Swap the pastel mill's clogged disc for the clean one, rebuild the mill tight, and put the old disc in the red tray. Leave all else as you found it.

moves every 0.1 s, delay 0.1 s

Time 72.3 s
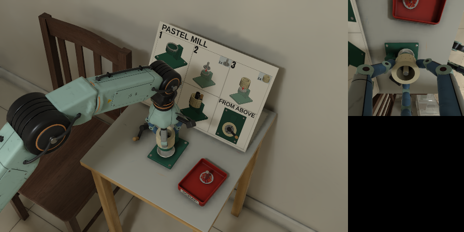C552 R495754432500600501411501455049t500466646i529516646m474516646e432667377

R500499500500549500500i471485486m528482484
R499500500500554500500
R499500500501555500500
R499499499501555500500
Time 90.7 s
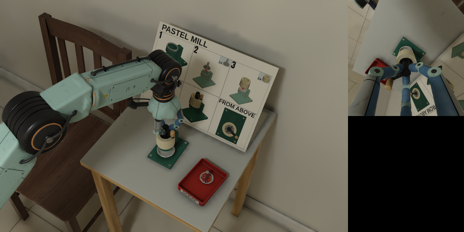C552 R495745432500600500545499589014t500486645i513508645m486508645e431665376

hold
R500501500
Ri486495493m514494492
Rt500506497i490496495m511496494
Rt500502499i496499498m504498498
Rt500499500i501501500m499501500
Rt500497500i503502500m497502500
Rt500495500i504502500m496502500
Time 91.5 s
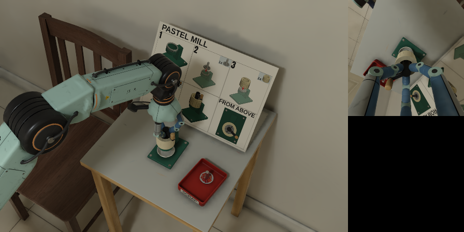C552 R495747432501600501545499589017t500485645i514508645m485509645e432665376

Rt500480501i516509501m484509501
Rt500479501i518510501m483510501
Ri515508501m486508501
Rt500493501
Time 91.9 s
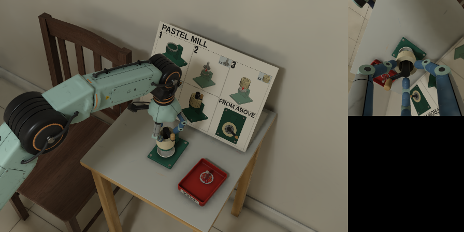C552 R495748432500600500545499589051t500466646i528517646m471517646e432665376

hold
R500498500
R500489500
R500478500
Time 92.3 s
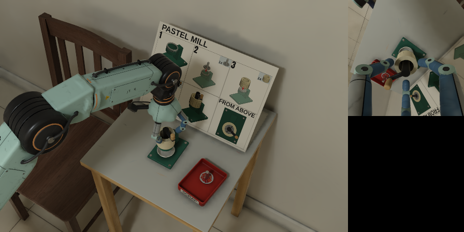C552 R495747432500600500545499589060t500462647i533519646m467519646e432665376

R498468498
R494463495501500499500
R489470491502500498500
R485479487502500497500
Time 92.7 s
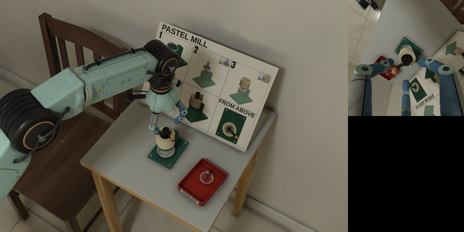C552 R493733431502600502545498589060t500462647i533519646m467519646e429661373

R483484485503500496500
R483486485504499496500
R482487484504499496500
R482487483504500495500
